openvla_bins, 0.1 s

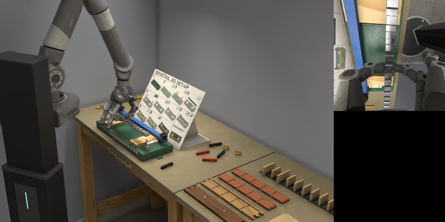R -211 42 2217, -5 92 38, -81 19 -56, 13, tips 0 -21 157, 30 94 176, 0 16 160, -30 95 176. Base. Camera 1053, 0 -91 -40

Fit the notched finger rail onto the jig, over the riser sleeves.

129 131 129 128 128 128 0 128 128 128 128 128 128 128 128 128 128 128 128 128 128 128
